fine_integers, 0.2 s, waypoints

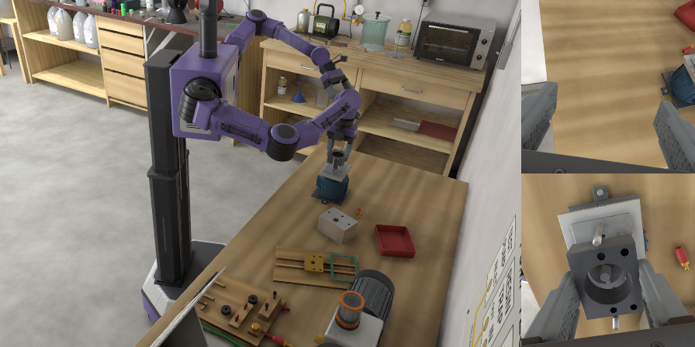R 543 -43 175, 0 0 -100, 94 -35 0, 56. L 561 281 272, 57 -51 -64, -66 -75 0, 94. Base. Camera 393 -1442 934, -8 84 -53, 99 13 6
54308,-4346,17484,-25785,-17893,22,5568,56144,28073,27201,24387,-9140,11338,9400,0,0,0

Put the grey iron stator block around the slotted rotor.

54274,-4419,16869,-25786,-17890,20,4559,56113,28059,27220,24387,-9142,11342,9400,1,-3,-3
